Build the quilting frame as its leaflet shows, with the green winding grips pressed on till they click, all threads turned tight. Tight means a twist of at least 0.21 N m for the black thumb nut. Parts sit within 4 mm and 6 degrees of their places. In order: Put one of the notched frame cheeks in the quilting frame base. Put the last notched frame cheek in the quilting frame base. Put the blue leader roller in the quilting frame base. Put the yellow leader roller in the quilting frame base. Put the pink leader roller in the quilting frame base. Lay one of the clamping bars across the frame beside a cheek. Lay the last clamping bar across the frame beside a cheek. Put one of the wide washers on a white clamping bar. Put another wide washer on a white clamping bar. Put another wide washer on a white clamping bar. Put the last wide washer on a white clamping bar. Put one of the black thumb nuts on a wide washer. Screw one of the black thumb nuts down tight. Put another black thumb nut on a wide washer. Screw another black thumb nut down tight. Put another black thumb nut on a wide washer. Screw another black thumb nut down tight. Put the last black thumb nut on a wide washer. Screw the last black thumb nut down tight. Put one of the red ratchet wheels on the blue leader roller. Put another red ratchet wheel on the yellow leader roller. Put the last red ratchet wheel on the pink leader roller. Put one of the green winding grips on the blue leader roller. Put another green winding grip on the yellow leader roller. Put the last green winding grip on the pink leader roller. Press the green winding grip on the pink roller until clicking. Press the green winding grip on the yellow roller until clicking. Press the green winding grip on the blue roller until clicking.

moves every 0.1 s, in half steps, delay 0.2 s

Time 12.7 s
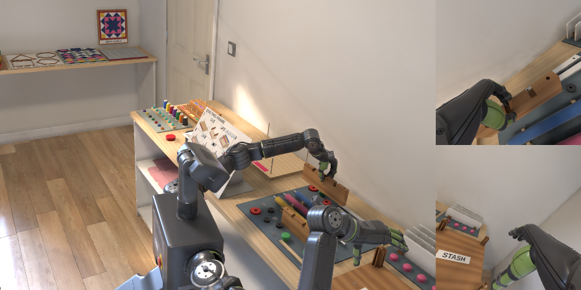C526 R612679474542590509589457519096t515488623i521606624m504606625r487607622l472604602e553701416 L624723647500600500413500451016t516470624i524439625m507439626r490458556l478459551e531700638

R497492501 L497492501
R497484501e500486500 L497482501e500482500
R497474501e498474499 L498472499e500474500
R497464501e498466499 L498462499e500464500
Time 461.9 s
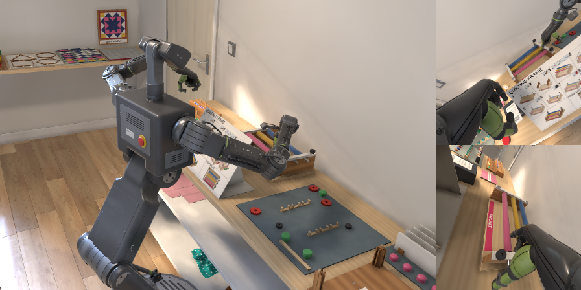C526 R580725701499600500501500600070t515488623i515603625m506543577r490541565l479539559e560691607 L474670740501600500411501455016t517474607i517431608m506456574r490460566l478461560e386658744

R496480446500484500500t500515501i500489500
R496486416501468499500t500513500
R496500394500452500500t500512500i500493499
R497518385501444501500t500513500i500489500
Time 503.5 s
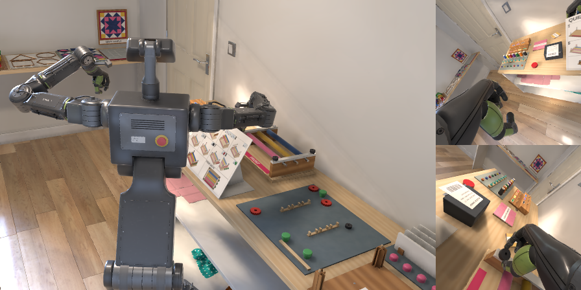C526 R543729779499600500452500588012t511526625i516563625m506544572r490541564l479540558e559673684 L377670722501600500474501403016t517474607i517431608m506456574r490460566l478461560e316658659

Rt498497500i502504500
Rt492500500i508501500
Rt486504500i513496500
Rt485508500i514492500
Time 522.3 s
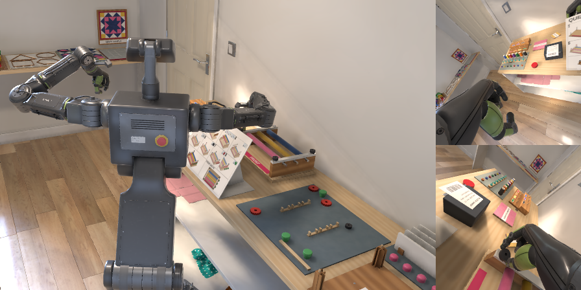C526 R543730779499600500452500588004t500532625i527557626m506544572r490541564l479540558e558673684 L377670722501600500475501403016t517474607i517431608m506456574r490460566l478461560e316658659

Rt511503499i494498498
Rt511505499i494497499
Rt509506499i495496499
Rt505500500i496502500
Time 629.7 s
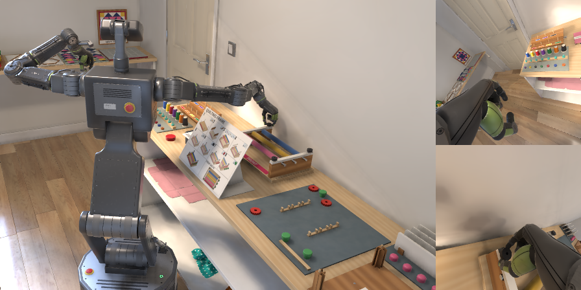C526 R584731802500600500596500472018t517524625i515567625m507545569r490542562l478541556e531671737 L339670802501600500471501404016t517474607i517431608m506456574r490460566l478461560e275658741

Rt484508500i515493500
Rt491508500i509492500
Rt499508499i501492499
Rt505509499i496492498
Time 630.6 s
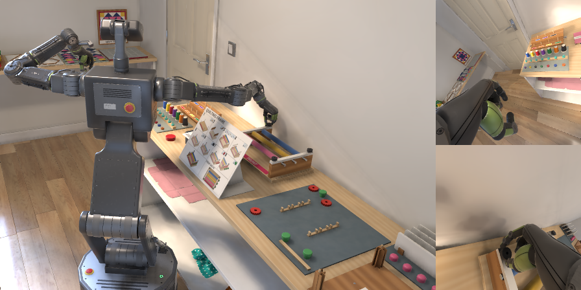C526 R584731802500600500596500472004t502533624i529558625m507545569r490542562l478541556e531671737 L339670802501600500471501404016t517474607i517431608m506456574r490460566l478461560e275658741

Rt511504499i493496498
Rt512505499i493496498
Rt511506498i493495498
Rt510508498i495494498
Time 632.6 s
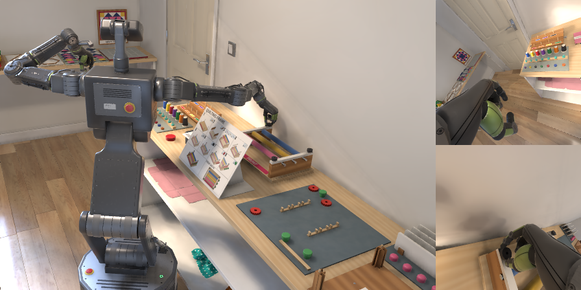C526 R584731802500600500596500472005t502532625i528559626m507545569r490542562l478541556e531671737 L339670802501600500471501404016t517474607i517431608m506456574r490460566l478461560e275658741

Rt510504499i494496498
Rt511505499i494495498
Rt511506499i495495498
Ri496494498
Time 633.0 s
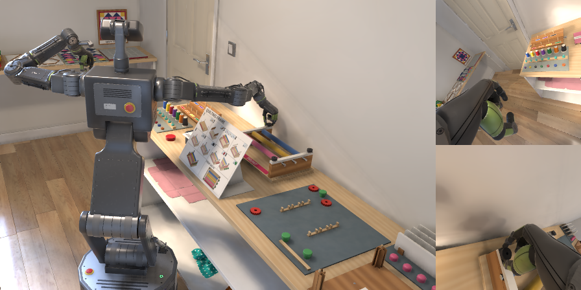C526 R584731802500600500596500472011t507528625i522563626m507545569r490542562l478541556e531671737 L339670802501600500471501404016t517474607i517431608m506456574r490460566l478461560e275658741

Rt505507498i498494498
Rt503502499i499498499
Rt501497499i500503499
Rt501497500i500504500
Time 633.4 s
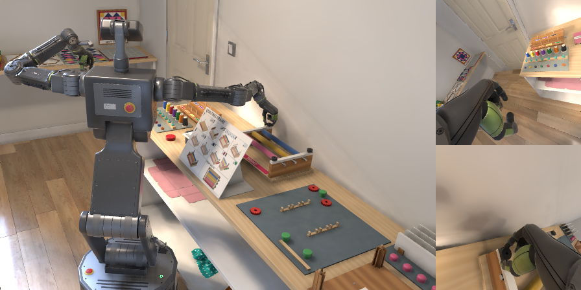C526 R584731801500600500596500472013t512526625i518564626m507545569r490542562l478541556e531671737 L339670802501600500471501404016t517474607i517431608m506456574r490460566l478461560e275658741

Rt501497500
Rt502498500i499502500
Ri498501500
Rt502500500
Rt500501500i500501500m500500501
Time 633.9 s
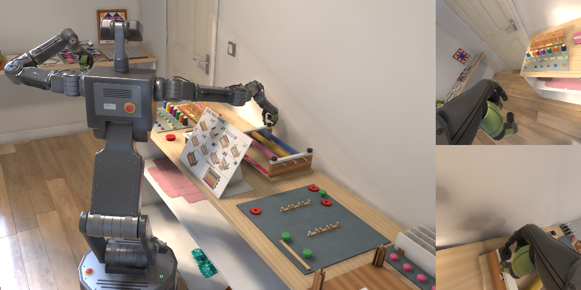C526 R584731802500600500596500472019t514523624i517568625m507545569r490542562l478541556e531671737 L339670802501600500471501404016t517474607i517431608m506456574r490460566l478461560e275658741

Rt500501500i499501500m500499504r500498503l500499501
Rr500498504l500500501
R498496498m500499504l500500501
R498482498500498498500l500500501
R498470498500494498500l501498502
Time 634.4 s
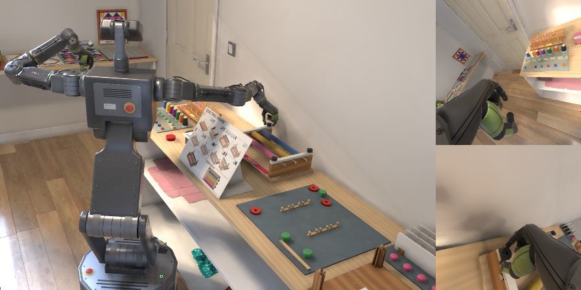C526 R584731802500600500596500472018t515524624i515570625m507544573r490540565l478541557e531671737 L339670802501600500471501404016t517474607i517431608m506456574r490460566l478461560e275658741

R498474498500480500500l501498502
R498486498500464500500l501499501
R498494498500448500500
R498496498500436500500
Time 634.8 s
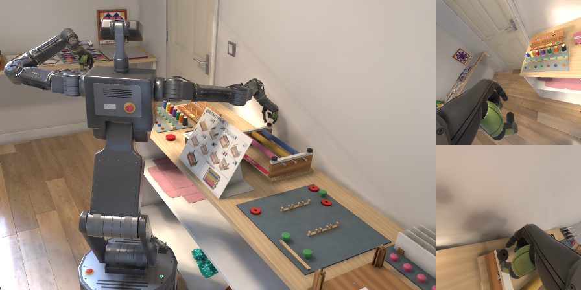C526 R584727802500600500598500482018t515524624i515570626m507544574r490540566l479539559e533668732 L339670802501600500471501404016t517474607i517431608m506456574r490460566l478461560e275658741

R498496498500432502500
R498496498500430502500
R498496498502430500500
R498496498502430500500
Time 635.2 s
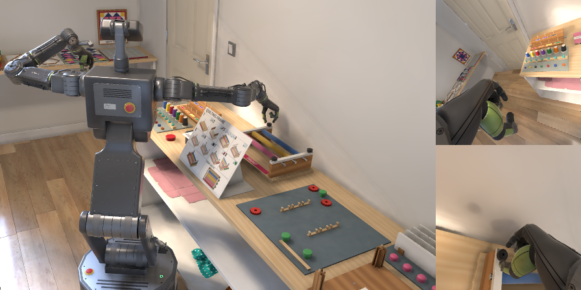C526 R584727802500600500596500529018t515524624i515570626m507544574r490540566l479539559e536665721 L339670802501600500471501404016t517474607i517431608m506456574r490460566l478461560e275658741

R498498498500430500500
R498496498500428500500
R498496498500432500500
R498496498500434500500
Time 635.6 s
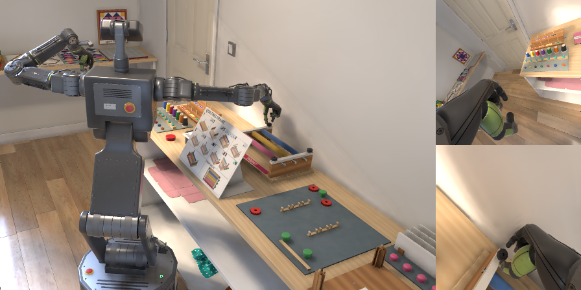C526 R584727802500600500568500573018t515524624i515570626m507544574r490540566l479539559e537662715 L339670802501600500471501404016t517474607i517431608m506456574r490460566l478461560e275658741

R496496500502436500500
R498494500502438500500
R496496498500448500500
R496496498500460500500
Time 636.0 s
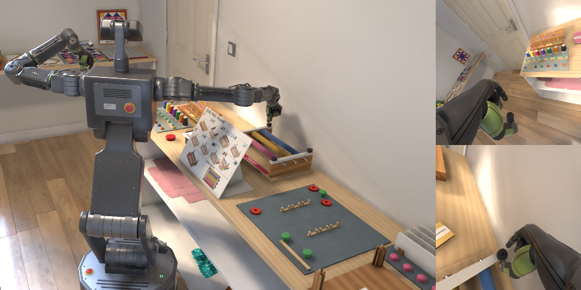C526 R584726802500600500527500596018t515524624i515570626m507544574r490540566l479539559e537665718 L339670802501600500471501404016t517474607i517431608m506456574r490460566l478461560e275658741

R496496498500478500500
R496496498502492500500
hold
hold
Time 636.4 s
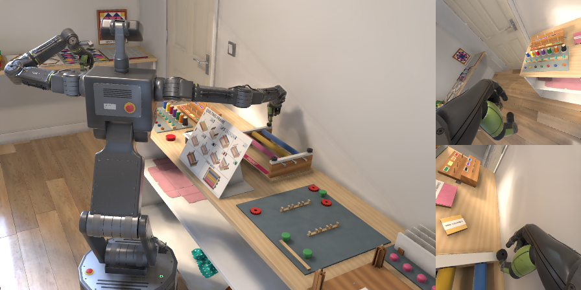C526 R584726802500600501503499600018t515524624i515570626m507544574r490540566l479539559e536667723 L339670802501600500471501404016t517474607i517431608m506456574r490460566l478461560e275658741

hold
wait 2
R500498498
hold
hold
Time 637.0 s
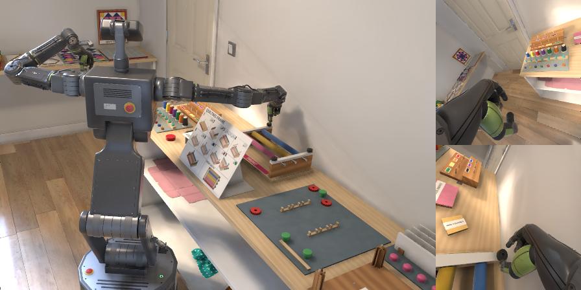C526 R584726802500600501502499600018t515524624i515570626m507544574r490540566l479539559e536667723 L339670802501600500471501404016t517474607i517431608m506456574r490460566l478461560e275658741

hold
R498496498498500500500t500498501i500504501m500500503
Rt500488502i501513502m499499515
Rt500476501i503524501m497521540
R496498498t500472499i506525499m497545546
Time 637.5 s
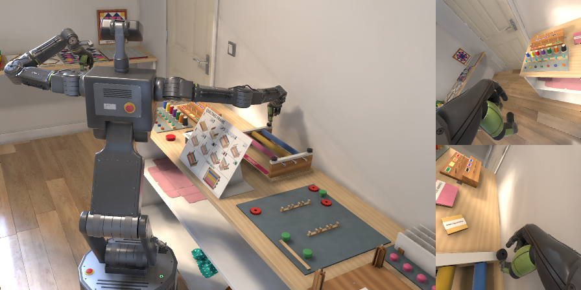C526 R584726802500600501502499600019t515523624i515570626m507544575r490540566l479539559e536667723 L339670802501600500471501404016t517474607i517431608m506456574r490460566l478461560e275658741

Rt501478498i505520498m500556533
Rt501487497i505510498m502539512
Rt500492498i503507498m503519501
Ri502504499m501511500
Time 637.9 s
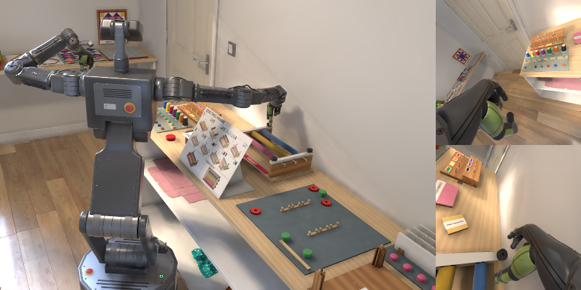C526 R584726802500600500502500600087t515493625i521601626m504590625r490540566l479539559e536667723 L339670802501600500471501404016t517474607i517431608m506456574r490460566l478461560e275658741

Rt499502500i501501500m501497500
R498500498t500516501i501485501m500488500
R498504498502500500500i500486501m500488500
R498508500t500513500i500489499m500488500
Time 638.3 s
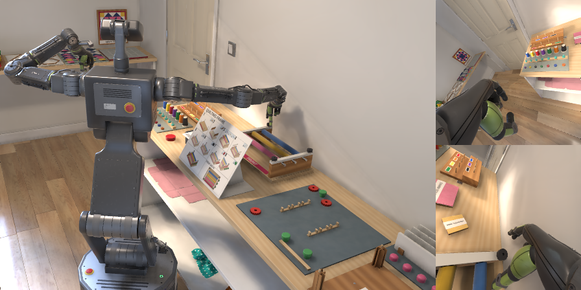C526 R584726802500600500502500600096t515490624i523604625m506600625r490540566l479539559e536667723 L339670802501600500471501404016t517474607i517431608m506456574r490460566l478461560e275658741

R498510500t500513500i500491499m500488500
R498510500t500514500i500488500m500488500
R498510498t500514500i500487500m500488500
R498506496t500510500i500488500m500495500
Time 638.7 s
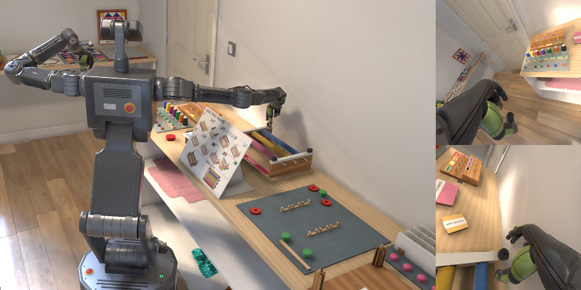C526 R584729802500600501502499600061t515509624i524586625m506583625r490540566l479539559e535668724 L339670802501600500471501404016t517474607i517431608m506456574r490460566l478461560e275658741

Rt500502500i500495500m500495500
R498496498t500502500i500496500m500497500
Rt500500499i500499500m500498500
Rt500499500m500499500
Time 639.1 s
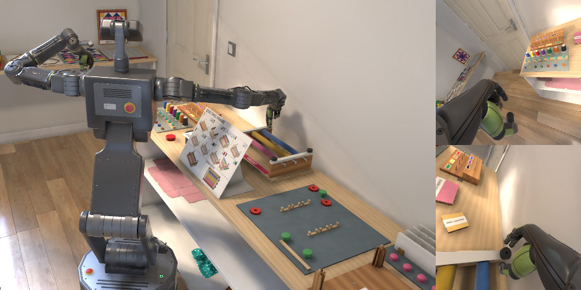C526 R584731802500600501502499600040t515520624i524574625m506575625r490540566l479539559e535669724 L339670802501600500471501404016t517474607i517431608m506456574r490460566l478461560e275658741

Rt500502500i500499500m500498500
Rt500500501m500499500
Rt500502500i500499500m500499500
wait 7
Rt500504500i500496500m500495500
hold
Rt500504500i500496500m500495500
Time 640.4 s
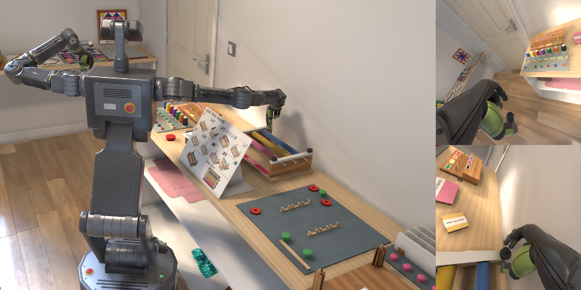C526 R584731802500600501502499600034t515522624i524571625m506571625r490540566l479539559e535669724 L339670802501600500471501404016t517474607i517431608m506456574r490460566l478461560e275658741

Rt500504500i500495500m500495500
Rm500495500
Rt500499500i500495500m500495500
Ri500495500m500499500
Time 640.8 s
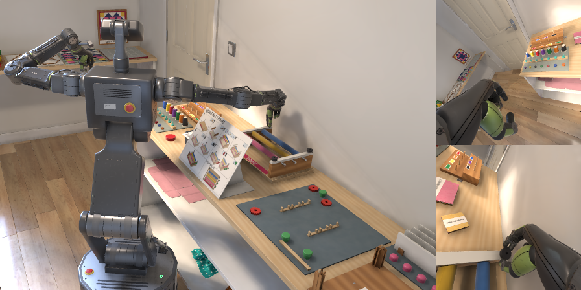C526 R584731802500600501502499600024t515526624i524565625m506564625r490540566l479539559e535669724 L339670802501600500471501404016t517474607i517431608m506456574r490460566l478461560e275658741

Ri500495500
Rt500509498i499497499m500495498
Rt501520495i499493497m500490496r500500497l500500498
Ri499493497
Rt502521494i499491497m499490496r500500497l501500497
Ri498490497r500500497
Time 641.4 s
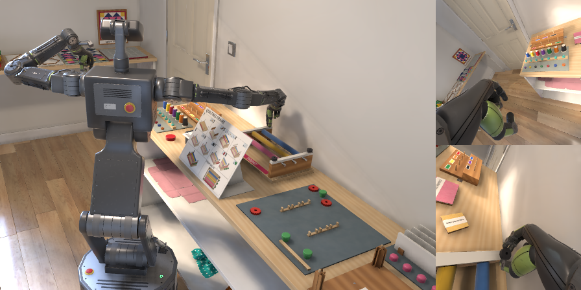C526 R584731802500600501502499600020t515527624i524562625m507562625r490540565l479539558e535669724 L339670802501600500471501404016t517474607i517431608m506456574r490460566l478461560e275658741

Rr500500497l501501498
Rr500500497l500500498
R500496498500504498500r500500497l500500498
R500496498500518498500
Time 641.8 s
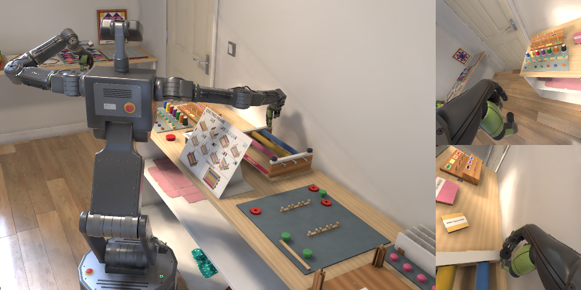C526 R584731802500600501502499600020t515528624i523562625m506562625r490540561l479540555e535669724 L339670802501600500471501404016t517474607i517431608m506456574r490460566l478461560e275658741

R500496498500532500500t502521493m500489495r500501497l500501498
R500496498500538500500t502524492i498489496m500488495l500501498
R500496498500538500500t501520494i499491497m500490496
R500496498500538500500t501521493i499490496m499489495r499501499l500501499
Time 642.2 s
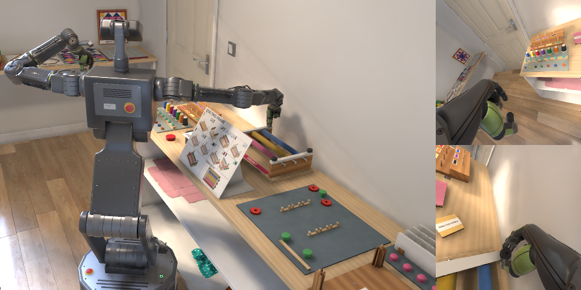C526 R584731802500600500522500598019t515528624i523562625m506562625r490541558l479540553e537666719 L339670802501600500471501404016t517474607i517431608m506456574r490460566l478461560e275658741

R498498498500538500500t501523493l500501499
R498496498502538500500t501521493i498491497
R500496496502538500500r500501499
R500496496500538500500
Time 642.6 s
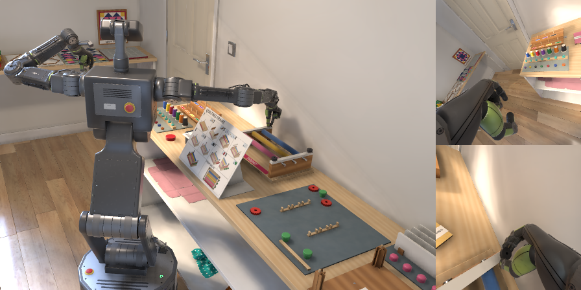C526 R584731802500600500545500589019t515528624i524561625m506562625r490541557l478541551e537664716 L339670802501600500471501404016t517474607i517431608m506456574r490460566l478461560e275658741

R500496498500538500500
R500496498500538500500m500489495r500501499
R500496498500538500500
R500496498500538500500t502520494
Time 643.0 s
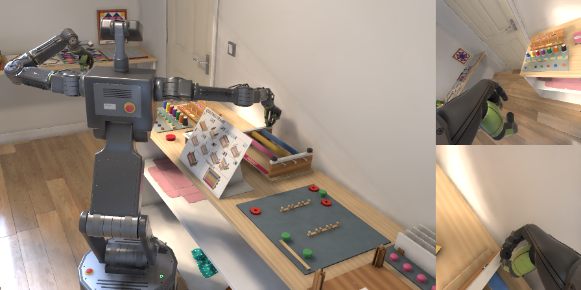C526 R584731802500600501570500571019t515528624i523562625m506562625r490542556l478542551e537663716 L339670802501600500471501404016t517474607i517431608m506456574r490460566l478461560e275658741

R500496496500538500500
R500496496500538500500e499502518
R500496496500538498500
R500496496500536498500t502523493i499490497m500489495
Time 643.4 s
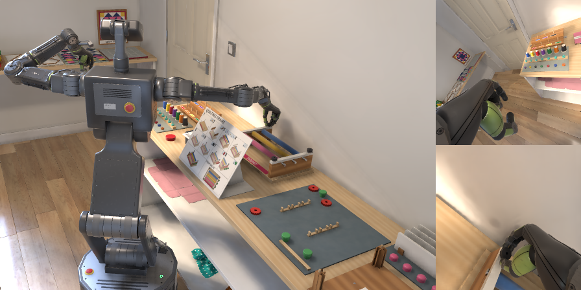C526 R584731802500600501587500549019t515527624i523562625m506562625r490543556l478542551e537664719 L339670802501600500471501404016t517474607i517431608m506456574r490460566l478461560e275658741

R500496496500536500500t502526491i498489496m500487494
R500496496500538500500t503529489i498488495m499486493
R500496498500538500500m499485493
R500496496500538500500
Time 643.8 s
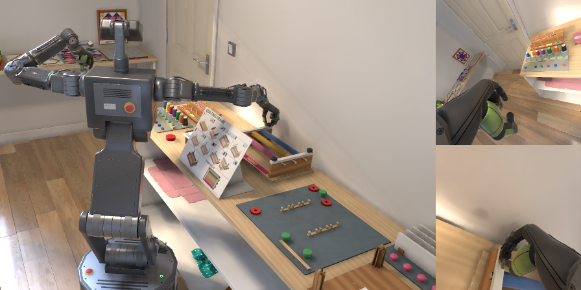C526 R584731802500600501597500523019t515528624i523561625m506562625r490543556l478542551e536666723 L339670802501600500471501404016t517474607i517431608m506456574r490460566l478461560e275658741

R500494496500536500500t503530489i498488496
R500496496500536500500
R500496496500538500500
R500496496500538500500
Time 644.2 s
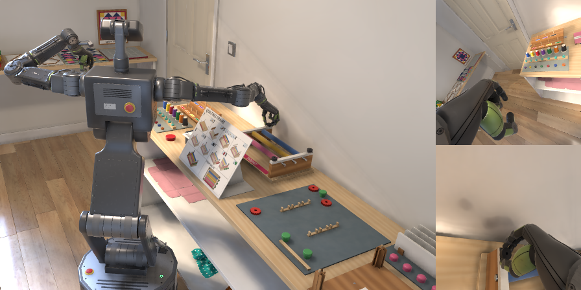C526 R584731802500600501600500495019t515528624i523561625m507562625r490543556l478542551e534669730 L339670802501600500471501404016t517474607i517431608m506456574r490460566l478461560e275658741

R500496496500538500500
R500496496500538500500
R500496496500536500500e481504547
R500496496498536500500
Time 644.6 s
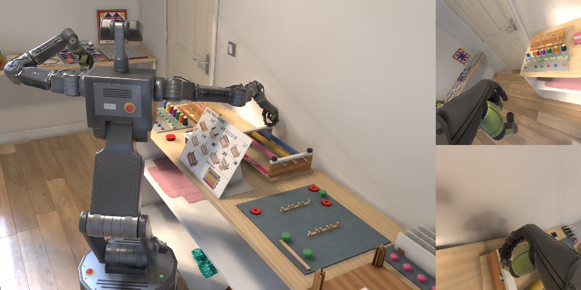C526 R584731802500600501595500467019t514528624i523561625m507562625r490543556l478542551e531671738 L339670802501600500471501404016t517474607i517431608m506456574r490460566l478461560e275658741

R500496496498532500500
R500496496500520500500
hold
Rt507530488i498490496
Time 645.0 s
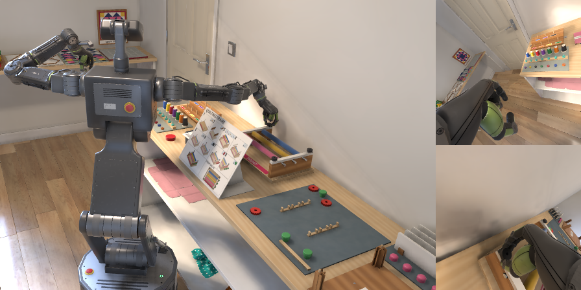C526 R584731802500600501585500448019t512528624i523560625m507562625r490543556l478542551e527672746 L339670802501600500471501404016t517474607i517431608m506456574r490460566l478461560e275658741

hold
R498496498
hold
hold
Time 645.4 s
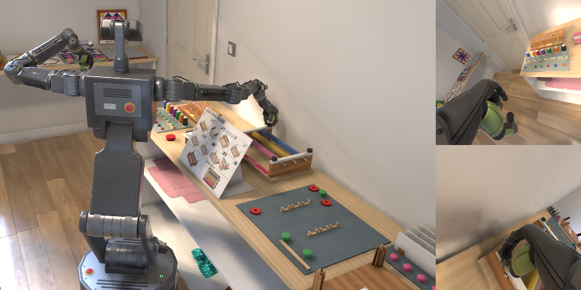C526 R584731802500600501585500447019t513528624i523560625m507562625r490543556l478542551e527672746 L339670802501600500471501404016t517474607i517431608m506456574r490460566l478461560e275658741

hold
Rt505523492i499492497m499488495
Rt502508498i500497499m500496498
Rt500499500i500501500m500501500
Rt500497500i500503500m500503500
Rt500496500i499505500m500505500
R498498498t501495500i500509500m500509500r500498504l500498504
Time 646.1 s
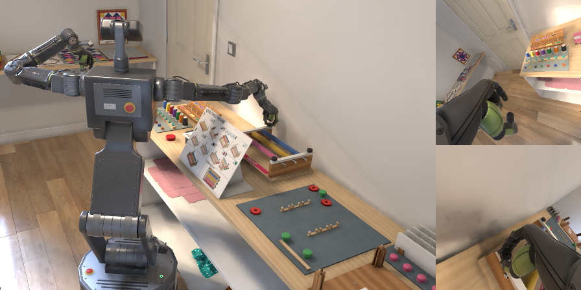C526 R584731801500600501585500447023t513524624i524562625m507563625r490543556l478542551e527672746 L339670802501600500471501404016t517474607i517431608m506456574r490460566l478461560e275658741

Rt502496500m500507500r500499503l500499503
Rt502499500r500498507l501498506
Rt501501500i500502501r500499504
Rl500500503
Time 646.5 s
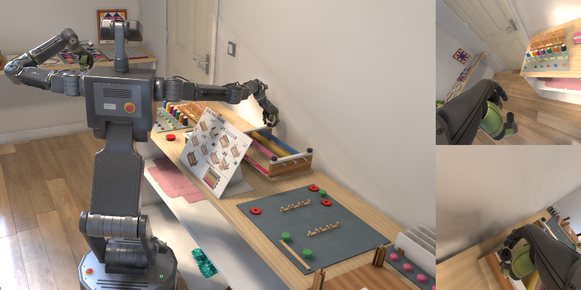C526 R584731801500600501585500447036t514520624i523570625m507571625r490541559l478540554e527672746 L339670802501600500471501404016t517474607i517431608m506456574r490460566l478461560e275658741

Rr500500502l500500502
Rr500500502l500500502
Rr500500502
R498496498500498500500r500500502
R498496498500486500500r500500502
R498496498500472498500
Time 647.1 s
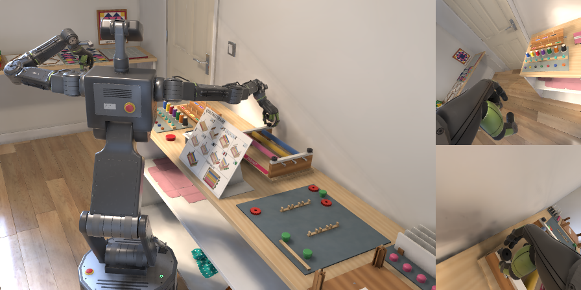C526 R584731802500600501585500448035t515522624i523571626m507572625r490540564l478539559e527672746 L339670802501600500471501404016t517474607i517431608m506456574r490460566l478461560e275658741

R498496496502456498500
R498496496502444500500
R498498496500440500500
R498498498500438500500
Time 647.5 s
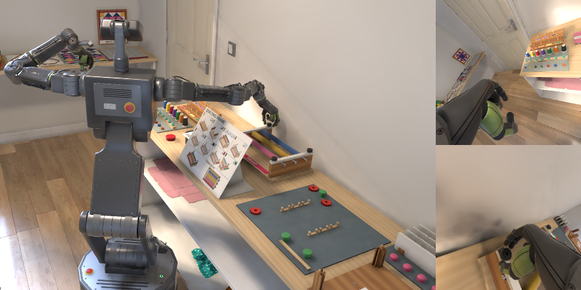C526 R584731801501600501596500471035t515522624i523571626m507572625r490540566l478539559e532670735 L339670802501600500471501404016t517474607i517431608m506456574r490460566l478461560e275658741

R498496500500438500500
R498496500500438500500
R496498498500438500500
R496496496500438500500
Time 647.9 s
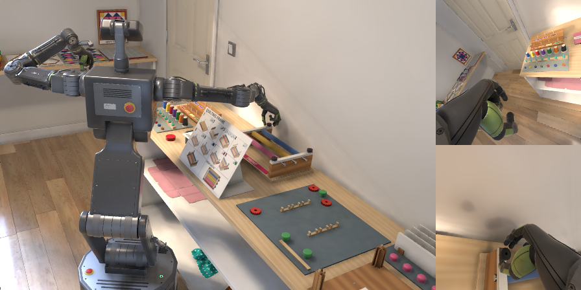C526 R584731802501600501599499517035t515522624i523571626m507572625r490540566l478539559e536667723 L339670802501600500471501404016t517474607i517431608m506456574r490460566l478461560e275658741

R498496498500438500500
R498496498500438500500
R498498498500438502500
R498498498500438502500
